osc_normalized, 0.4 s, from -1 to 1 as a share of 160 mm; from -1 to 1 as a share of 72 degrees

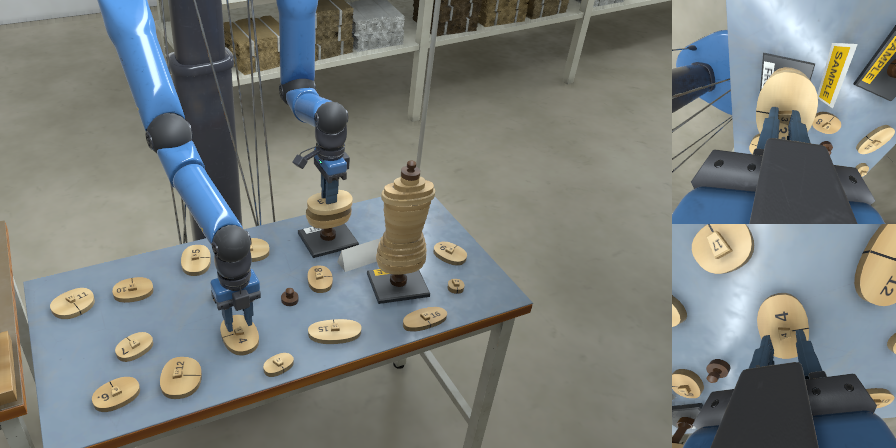R 608 -139 49, 0 0 -100, 2 -100 0, 34. L 370 181 146, 0 0 -100, 100 0 0, 17. Base. Camera 1663 -407 1166, -71 34 -62, 41 91 3

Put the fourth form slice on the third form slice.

[0.013, -0.015, -0.002, -0.002, -0.002, -0.010, 0.28, -0.003, 0.000, -0.012, 0.001, 0.001, 0.003, 1.00, 0.000, 0.000, 0.000]
